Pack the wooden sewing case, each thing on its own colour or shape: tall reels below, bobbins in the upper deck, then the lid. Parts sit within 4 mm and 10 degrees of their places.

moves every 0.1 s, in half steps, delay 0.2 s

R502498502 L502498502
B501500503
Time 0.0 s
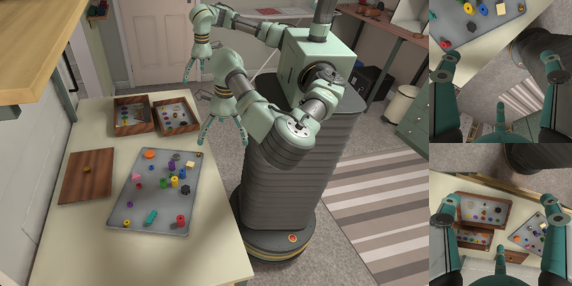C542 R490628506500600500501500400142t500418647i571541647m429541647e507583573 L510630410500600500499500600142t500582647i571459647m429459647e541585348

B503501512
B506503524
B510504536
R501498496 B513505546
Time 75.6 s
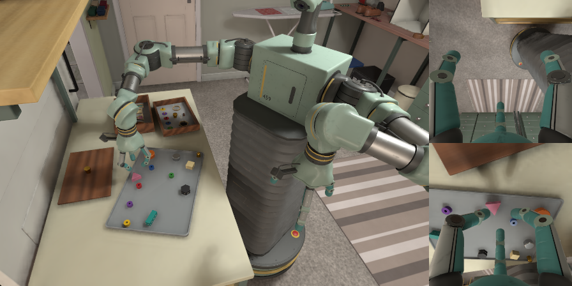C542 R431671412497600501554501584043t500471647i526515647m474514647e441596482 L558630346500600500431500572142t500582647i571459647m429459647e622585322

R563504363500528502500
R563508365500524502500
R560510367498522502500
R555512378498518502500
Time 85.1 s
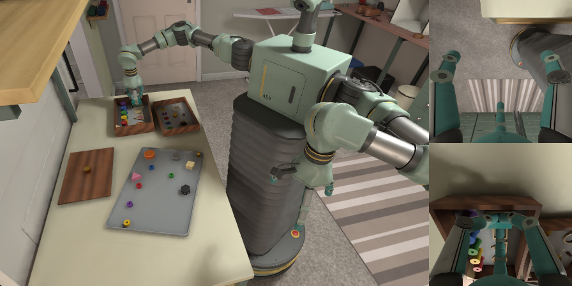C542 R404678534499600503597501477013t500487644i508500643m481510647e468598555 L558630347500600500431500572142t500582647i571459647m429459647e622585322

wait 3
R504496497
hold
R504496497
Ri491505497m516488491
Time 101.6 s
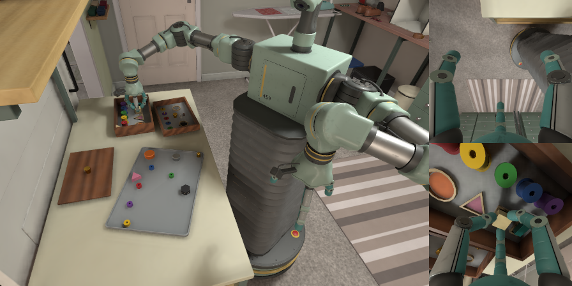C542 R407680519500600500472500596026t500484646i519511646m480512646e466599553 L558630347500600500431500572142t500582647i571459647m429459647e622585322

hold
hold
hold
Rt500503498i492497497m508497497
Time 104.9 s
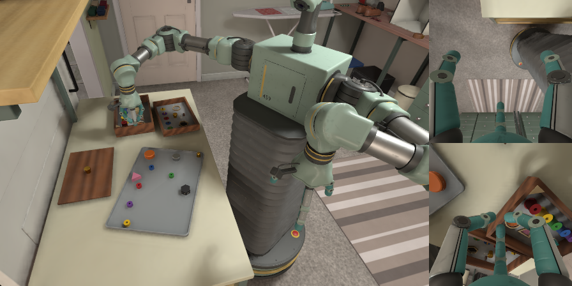C542 R417669473500600500461499592021t500481646i516509645m485509645e452598533 L558630347500600500431500572142t500582647i571459647m429459647e622585322

R532494353498486500500
R532494353498486500500i501500500
R534496353500488500500
R532500353500488500500
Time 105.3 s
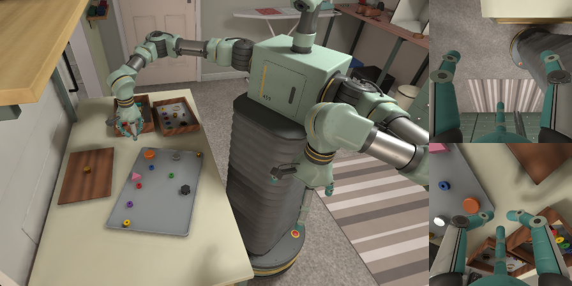C542 R421668449500600500453500588028t500478646i518511647m481511646e445598515 L558630346500600500431500572142t500582647i571459647m429459647e622585322

R531508361500490500500
R529518373500492500500
R524532398500494500500
R518542428
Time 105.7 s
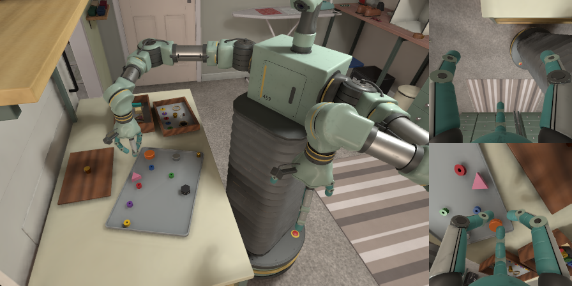C542 R426668425500600501447500585028t500478646i519511647m481511646e441599494 L558630346500600500431500572142t500582647i571459647m429459647e622585322

R512544457
R507536481498498502500
R503524494
hold
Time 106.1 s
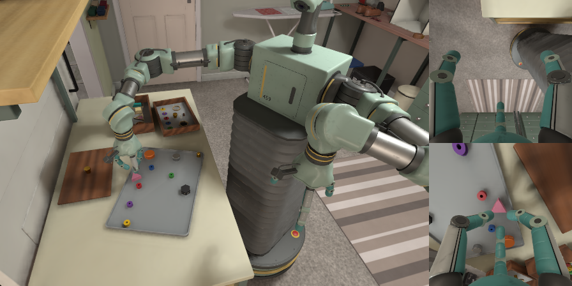C542 R429674411500600501445499584028t500478646i519511647m481511646e442603479 L558630346500600500431500572142t500582647i571459647m429459647e622585322

hold
R502500502
hold
hold
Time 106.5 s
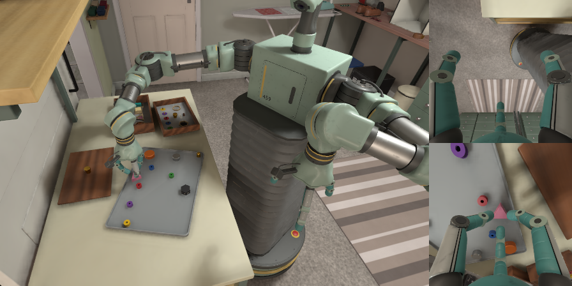C542 R429678410500600500445499583028t500478646i519511647m481511646e442605479 L558630346500600500431500572142t500582647i571459647m429459647e622585322

hold
hold
hold
R499498504
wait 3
R502498502
R502502502
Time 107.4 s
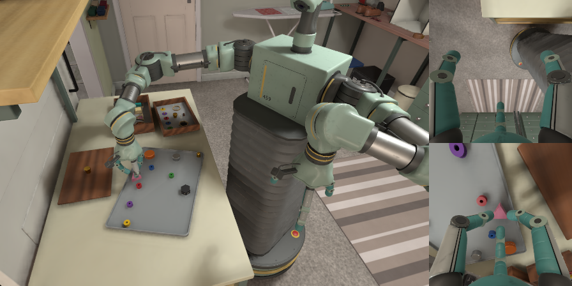C542 R429678411500600500445500583028t500478646i519511647m481511646e442605479 L558630346500600500431500572142t500582647i571459647m429459647e622585322

R502508502
R502510502
R502512502
R502512502
R502512502
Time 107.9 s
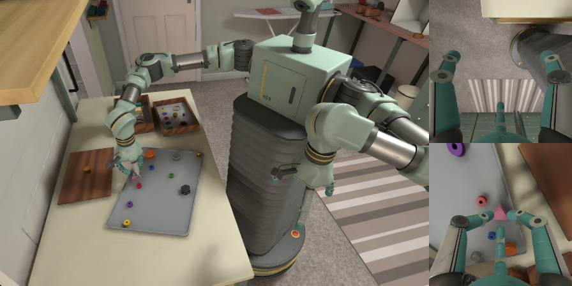C542 R429679411500600500445500583028t500478646i519511647m481511646e442606479 L558630346500600500431500572142t500582647i571459647m429459647e622585322

R502514502
R502514502
R502512502
R502510502
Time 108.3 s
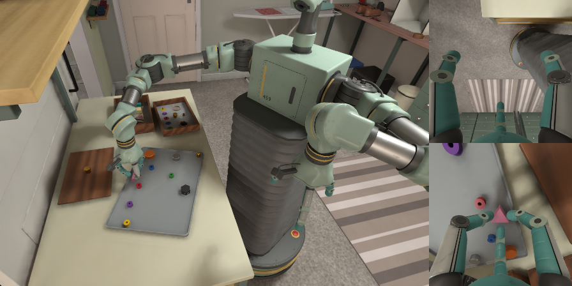C542 R429682411500600500445500583028t500478646i519511647m481511646e442607479 L558630346500600500431500572142t500582647i571459647m429459647e622585322

hold
hold
hold
hold
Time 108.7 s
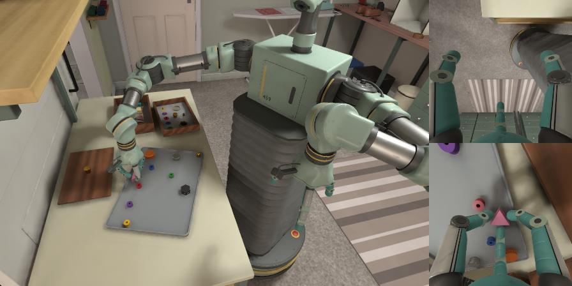C542 R429684411500600500445500583028t500478646i519511647m481511646e443608478 L558630346500600500431500572142t500582647i571459647m429459647e622585322

Rt500505500i496498500m504498500
hold
Rt500505500i495498500m504498500
Rt500505500i495497500m504497500
Rt500501499i498499499m501499499
Rt500504497i493496496m506496496
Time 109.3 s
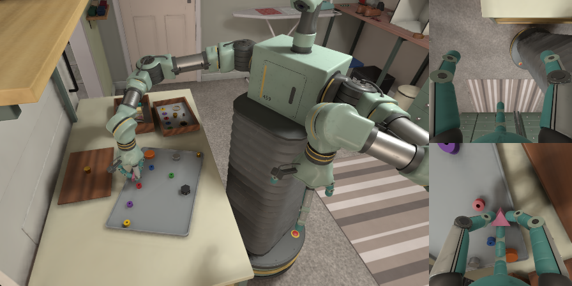C542 R429684411500600500445500583020t500483647i516509647m484509647e443608478 L558630346500600500431500572142t500582647i571459647m429459647e622585322

Rt500508495i488493493m512493493
Rt500511495i487492492m514493493
R500492502
R502478502t500508497i489494495m511495495
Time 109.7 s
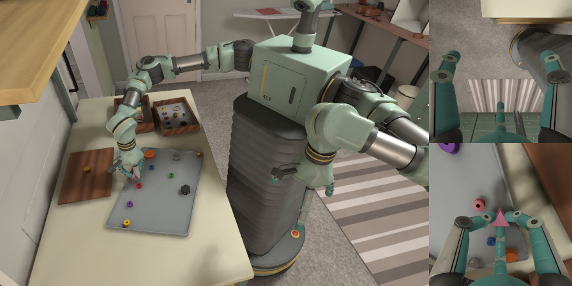C542 R429684411500600500445500583018t500483646i514508646m485508646e443608478 L558630346500600500431500572142t500582647i571459647m429459647e622585322

R499460506
R500438514500502500500m511494495
R496430532500504500500i489493494
R493430554500508498500
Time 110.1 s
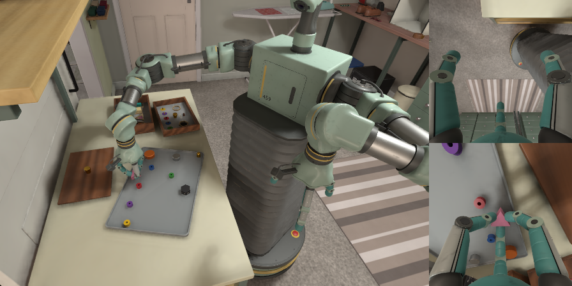C542 R428680411500600500445500583018t500484646i515509646m486508646e442607479 L558630346500600500431500572142t500582647i571459647m429459647e622585322

R489440581500516498500t500507497i491494495m508495496
R484454607500522500500i491495495
R481470627500528500500
R477482638500532500500
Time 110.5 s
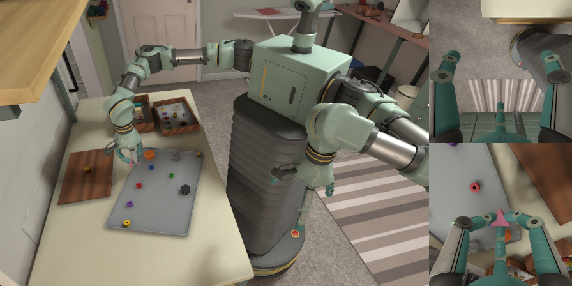C542 R427670420500600500449500586018t500483646i515508646m485508646e441601486 L558630346500600500431500572142t500582647i571459647m429459647e622585322

R479490642500536500500
R479492644500538500500
R479494644500540500500
R479494644500542498500
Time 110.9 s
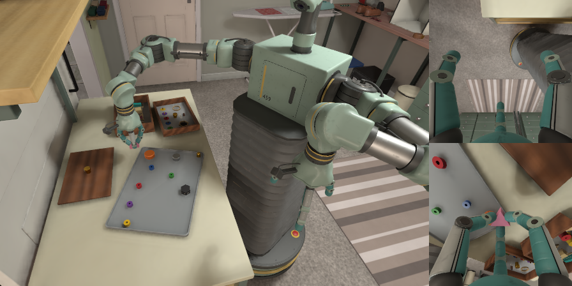C542 R423668441500600500465500594018t500483646i515508646m485508646e443599506 L558630347500600500431500572142t500582647i571459647m429459647e622585322

R479496644500544498500
R481496645500542500500
R479496644502542500500
R479494644502540500500
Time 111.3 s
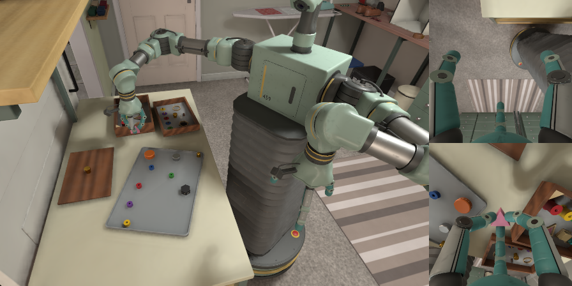C542 R420667464500600500488500599018t500483646i515508646m485508646e448598526 L558630347500600500431500572142t500582647i571459647m429459647e622585322

R479498644502538500500
R479504642500534500500
R480514633500528500500
R485526615500522500500
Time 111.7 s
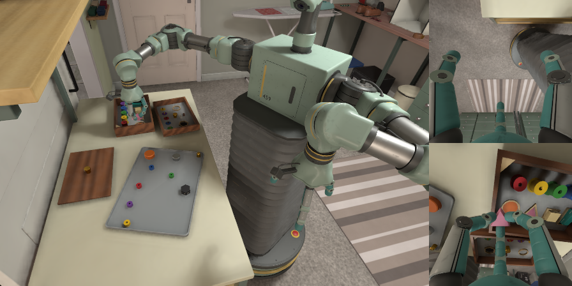C542 R416667487500600500510500600018t500483646i515508646m485508646e457598541 L558630347500600500431500572142t500582647i571459647m429459647e622585322

R488538587502516500500
R494548560
R497548536
R500538516500502502500
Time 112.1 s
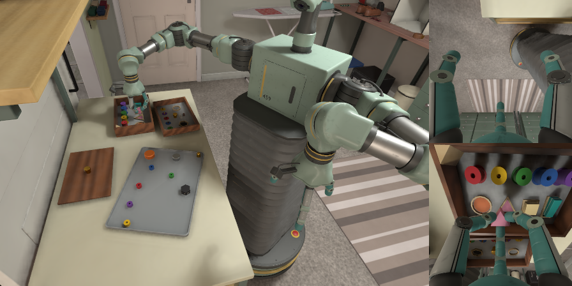C542 R413672505501600500522500598018t500483646i515508646m485508646e464598551 L558630347500600500431500572142t500582647i571459647m429459647e622585322

R501524506
hold
hold
R502498500500500500500
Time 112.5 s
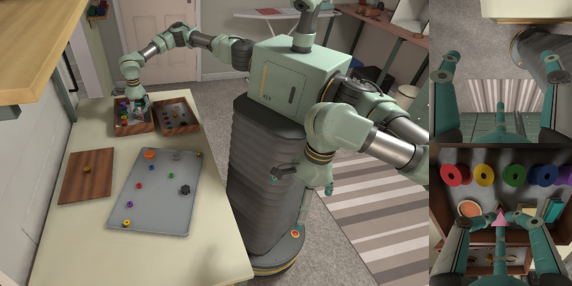C542 R412678508500600500523500597018t500483646i515508646m485508646e465599551 L558630347500600500431500572142t500582647i571459647m429459647e622585322

hold
hold
hold
hold
R504496499i492494496m509495496
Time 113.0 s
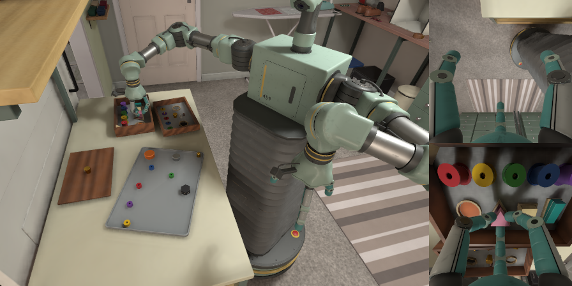C542 R412679508500600500523500597018t500483646i515508646m485508646e464599551 L558630347500600500431500572142t500582647i571459647m429459647e622585322

R504496497
hold
hold
hold
hold
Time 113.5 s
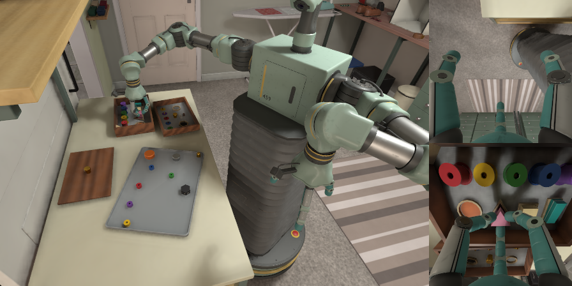C542 R413679508500600500523500597018t500483646i515508646m486508646e464599551 L558630347500600500431500572142t500582647i571459647m429459647e622585322

R502498500
R502502498500502500500
R502506498
R502510498
R502510498
R502510498
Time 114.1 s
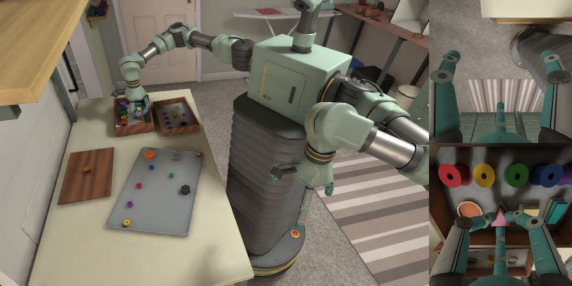C542 R413679507500600500524500597018t500483646i515508646m486508646e464599551 L558630347500600500431500572142t500582647i571459647m429459647e622585322

R502508498
hold
hold
hold
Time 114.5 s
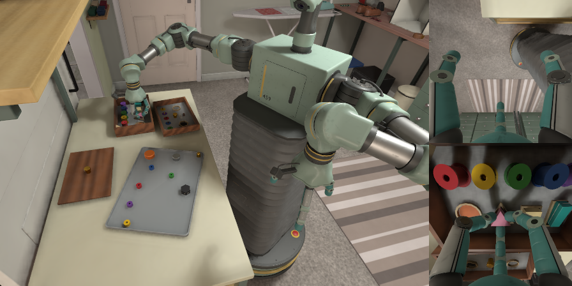C542 R412682507500600500524500597018t500483646i515508646m486508646e464599550 L558630347500600500431500572142t500582647i571459647m429459647e622585322

hold
Rt500503499i495497498m504497498
Rt500499500i499500500m501500500
Rt500499500i501501500m499501500
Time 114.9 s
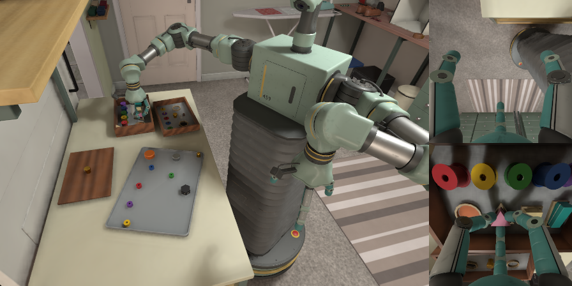C542 R412682507500600500524500597018t500483646i515508646m486508646e463599550 L558630347500600500431500572142t500582647i571459647m429459647e622585322

Rt500498500i502501500m498501500
Rt500497500i503501500m498501500
hold
Rm498501500
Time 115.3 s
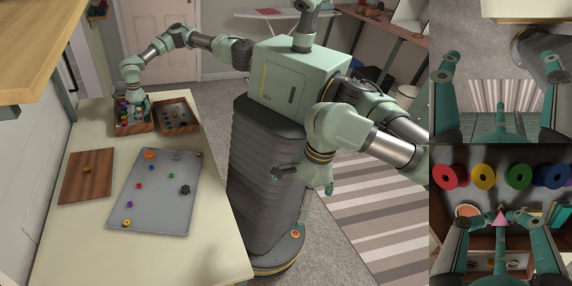C542 R412682507500600500524500597022t500481646i517509647m484510647e463599550 L558630347500600500431500572142t500582647i571459647m429459647e622585322

Ri501501500
Rt500496500i503503500m496502500
R504492503m496502500
R504488501
R504482501m496502500
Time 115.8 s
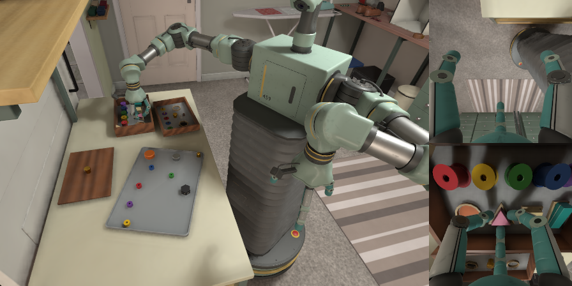C542 R412682507500600500524500597029t500477647i520512647m481511646e463599550 L558630347500600500431500572142t500582647i571459647m429459647e622585322

R504476501m496502500
R504466501
R505456493t500492500i507504499m490506500
R509448479t500488500i510505499m490506500
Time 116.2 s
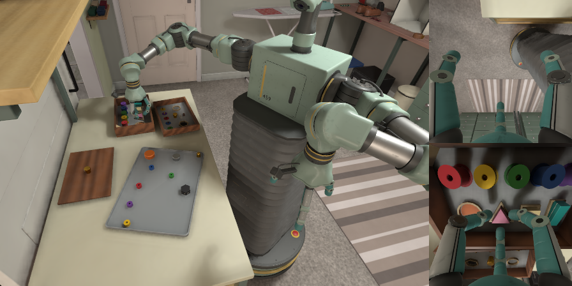C542 R413679507500600500524500597034t500475647i521513647m478512646e464599551 L558630347500600500431500572142t500582647i571459647m429459647e622585322

R518448454i509505500m493504500
R530454425500502500500
R540462398
R546474381500504500500
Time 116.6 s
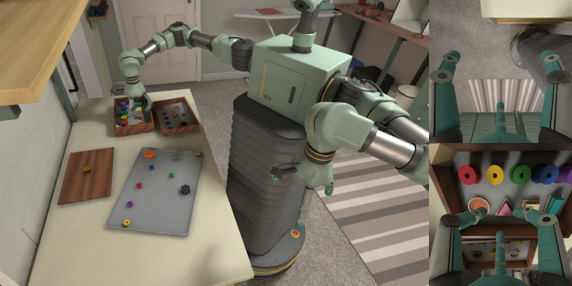C542 R414672503500600500524500597056t500464647i530518646m469518646e464598551 L558630347500600500431500572142t500582647i571459647m429459647e622585322

R550482369500504500500e450500437
R552488366500506500500e448500424
R552490366500506500500
R554492366500506500500
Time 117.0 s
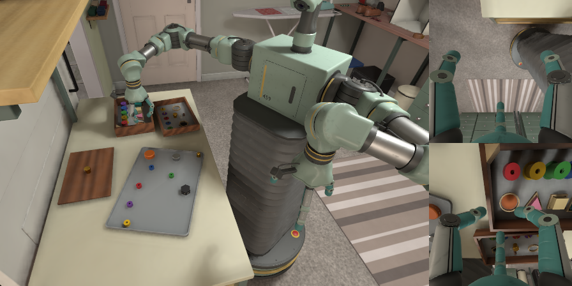C542 R421668484500600500526500597057t500463647i531518647m468518646e459599545 L558630347500600500431500572142t500582647i571459647m429459647e622585322

R554496366
R554500366500504500500
R551508374498504500500
R545520387
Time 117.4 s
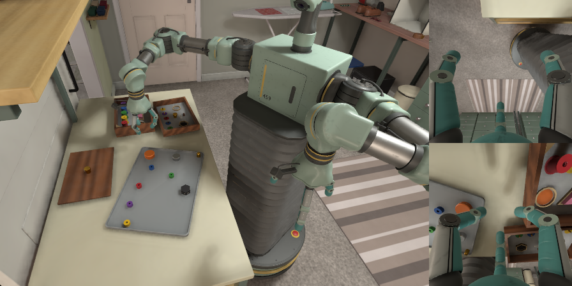C542 R429668463500600500529500596057t500463647i532518647m468518646e451599531 L558630347500600500431500572142t500582647i571459647m429459647e622585322

R536532410
R526542439500502500500
R515542464
R508536483
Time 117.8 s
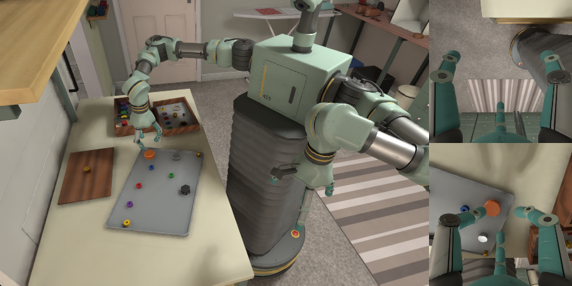C542 R435671445500600500531500595057t500463647i532518647m468518646e445602516 L558630346500600500431500572142t500582647i571459647m429459647e622585322

R505522495
hold
R502502500
hold
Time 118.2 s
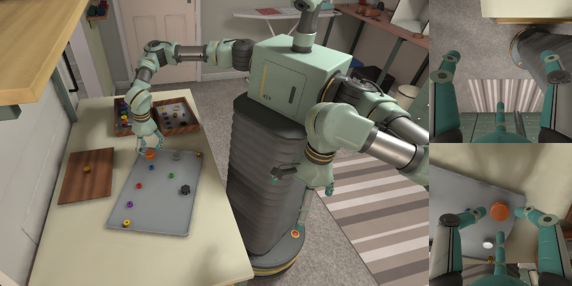C542 R436677442500600500531500595057t500463647i532518647m468518646e444605511 L558630346500600500431500572142t500582647i571459647m429459647e622585322

hold
hold
hold
R502498502
R501498504
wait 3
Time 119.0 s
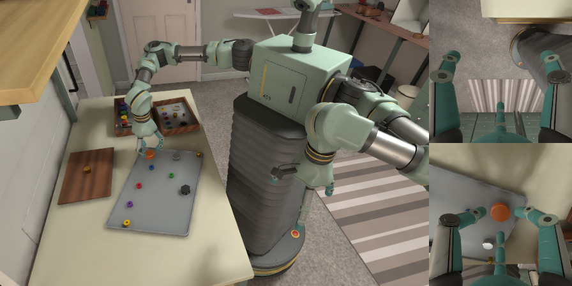C542 R436678442500600500531500595057t500463647i532518647m468518646e444606511 L558630346500600500431500572142t500582647i571459647m429459647e622585322

R502500500
R502502500
R502508502
R502510502
R502512502
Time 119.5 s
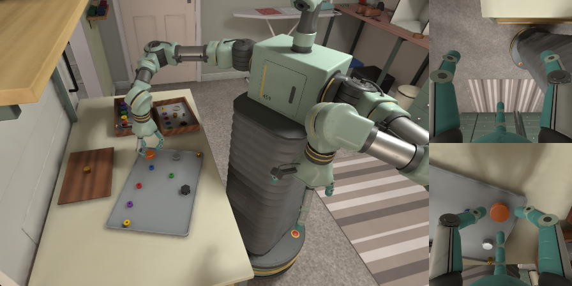C542 R436678442500600500531500595057t500463647i532518647m468518646e444606511 L558630346500600500431500572142t500582647i571459647m429459647e622585322

R502512502
R502512500
R502512500
R502514500
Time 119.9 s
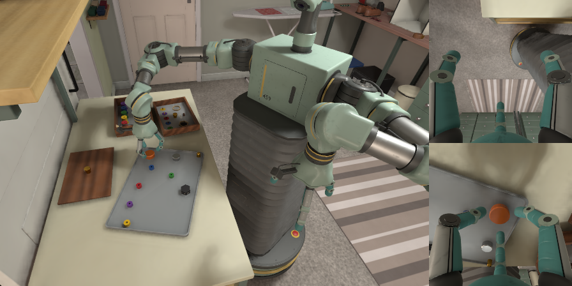C542 R436680442500600500531500595057t500463647i532518647m468518646e444607511 L558630346500600500431500572142t500582647i571459647m429459647e622585322

R502514502
R502512502
hold
hold
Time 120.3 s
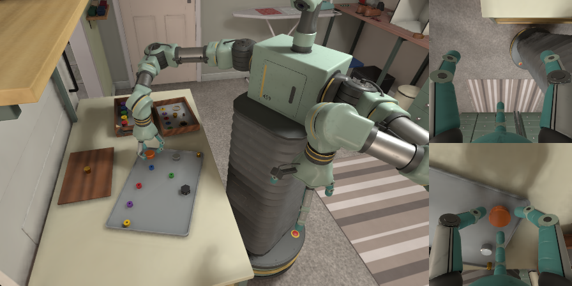C542 R436682442500600500531500595057t500463647i532518647m468518646e444608510 L558630346500600500431500572142t500582647i571459647m429459647e622585322

hold
hold
Rt500505500i496497500m504498500
hold
Rt500505500i496497500m504498500
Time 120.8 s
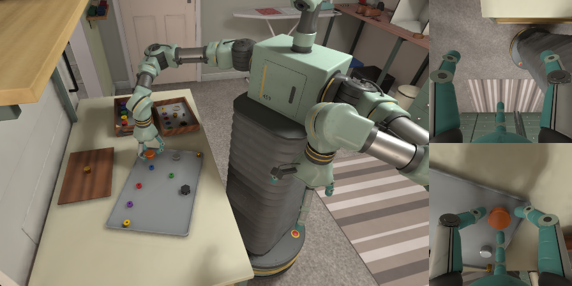C542 R436684442500600500531500595057t500463647i531518647m468518646e444609510 L558630346500600500431500572142t500582647i571459647m429459647e622585322

Rt500505500i495498500m504498500
Rt500505500i495498500m504498500
Rt500505500i495498500m504498500
Rt500505500i496497500m504498500
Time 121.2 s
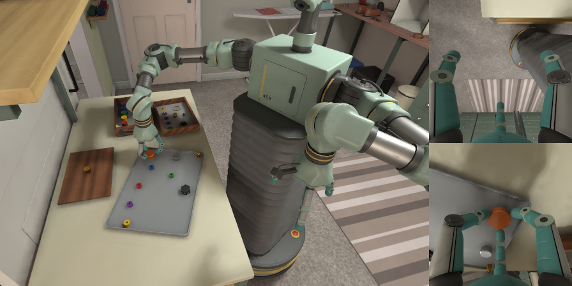C542 R436684442500600500531500595044t500471647i526515647m474515646e444609510 L558630346500600500431500572142t500582647i571459647m429459647e622585322

Rt500505500i496497500m504498500
Rt500500499i500499500m501499500
Rt500505498i493496497m505497498
Rt500510496i487493494m512493495
Rt500514495i483490492m516491493
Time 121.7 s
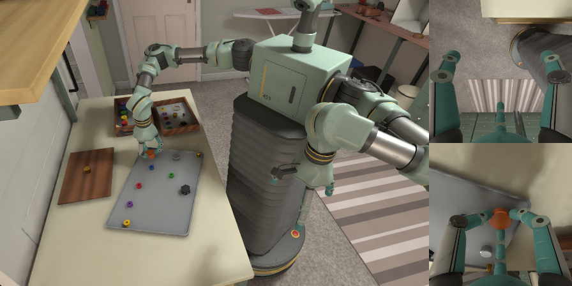C542 R436684442500600500531500595037t500475647i523513647m477514647e444609510 L558630346500600500431500572142t500582647i571459647m429459647e622585322

R502490500m516491493
R502476502
R499458508t500512495
R493442521500502500500
